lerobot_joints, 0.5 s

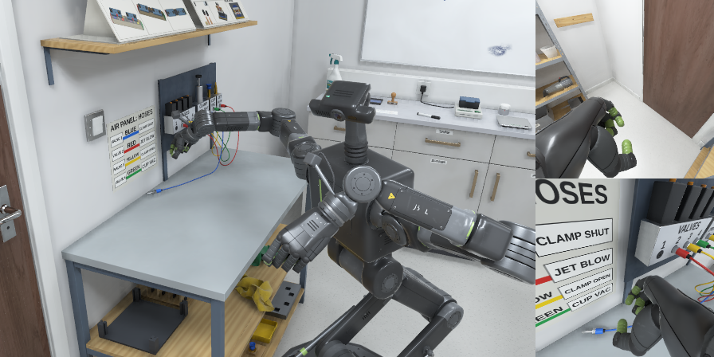R joints 82 109 -69 103 55 -72 111, 364 -708 144, 50 -8 -86, -17 -98 0, 14, tips 17 26 106, 17 67 108, 7 44 74, -10 40 66, -22 39 60. L joints -12 107 53 120 95 -68 77, 461 277 284, 18 -45 -88, -93 -36 0, 13, tips 17 -27 106, 17 -67 107, 6 -44 74, -10 -40 66, -22 -39 59. Torso joints 181. Base. Camera 870 947 792, -45 -80 -39, -88 48 4
{"right_j1.pos": 82.1, "right_j2.pos": 109.1, "right_j3.pos": -68.8, "right_j4.pos": 102.7, "right_j5.pos": 54.9, "right_j6.pos": -71.7, "right_j7.pos": 111.1, "right_grip.pos": 15, "right_thumb_x.pos": 16.8, "right_thumb_y.pos": 26.2, "right_thumb_z.pos": 106.5, "right_index_x.pos": 17.2, "right_index_y.pos": 67.5, "right_index_z.pos": 108.1, "right_middle_x.pos": 6.5, "right_middle_y.pos": 43.5, "right_middle_z.pos": 74.0, "right_ring_x.pos": -9.7, "right_ring_y.pos": 40.1, "right_ring_z.pos": 65.8, "right_little_x.pos": -21.6, "right_little_y.pos": 38.9, "right_little_z.pos": 59.6, "left_j1.pos": -11.9, "left_j2.pos": 107.3, "left_j3.pos": 52.5, "left_j4.pos": 119.7, "left_j5.pos": 94.7, "left_j6.pos": -68.0, "left_j7.pos": 77.4, "left_grip.pos": 14, "left_thumb_x.pos": 16.8, "left_thumb_y.pos": -27.2, "left_thumb_z.pos": 106.2, "left_index_x.pos": 17.3, "left_index_y.pos": -66.8, "left_index_z.pos": 107.3, "left_middle_x.pos": 6.5, "left_middle_y.pos": -43.7, "left_middle_z.pos": 74.1, "left_ring_x.pos": -10.0, "left_ring_y.pos": -40.2, "left_ring_z.pos": 65.8, "left_little_x.pos": -21.7, "left_little_y.pos": -39.2, "left_little_z.pos": 59.3, "t1.pos": 180.8, "forward.pos": 0.0, "left.pos": 0.0, "turn_left.pos": 0.0}

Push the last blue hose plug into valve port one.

{"right_j1.pos": 76.3, "right_j2.pos": 102.0, "right_j3.pos": -81.5, "right_j4.pos": 95.8, "right_j5.pos": 48.3, "right_j6.pos": -48.1, "right_j7.pos": 114.5, "right_grip.pos": 15, "right_thumb_x.pos": 16.8, "right_thumb_y.pos": 25.9, "right_thumb_z.pos": 106.5, "right_index_x.pos": 17.3, "right_index_y.pos": 67.3, "right_index_z.pos": 108.5, "right_middle_x.pos": 6.6, "right_middle_y.pos": 43.9, "right_middle_z.pos": 73.7, "right_ring_x.pos": -9.7, "right_ring_y.pos": 40.1, "right_ring_z.pos": 65.8, "right_little_x.pos": -21.4, "right_little_y.pos": 39.0, "right_little_z.pos": 59.7, "left_j1.pos": -11.9, "left_j2.pos": 107.3, "left_j3.pos": 52.5, "left_j4.pos": 119.7, "left_j5.pos": 94.7, "left_j6.pos": -68.0, "left_j7.pos": 77.4, "left_grip.pos": 14, "left_thumb_x.pos": 16.8, "left_thumb_y.pos": -27.1, "left_thumb_z.pos": 106.2, "left_index_x.pos": 17.3, "left_index_y.pos": -66.6, "left_index_z.pos": 107.2, "left_middle_x.pos": 6.5, "left_middle_y.pos": -43.7, "left_middle_z.pos": 74.3, "left_ring_x.pos": -10.0, "left_ring_y.pos": -40.0, "left_ring_z.pos": 65.1, "left_little_x.pos": -20.9, "left_little_y.pos": -38.7, "left_little_z.pos": 59.4, "t1.pos": 180.8, "forward.pos": 0.0, "left.pos": 0.0, "turn_left.pos": 0.0}
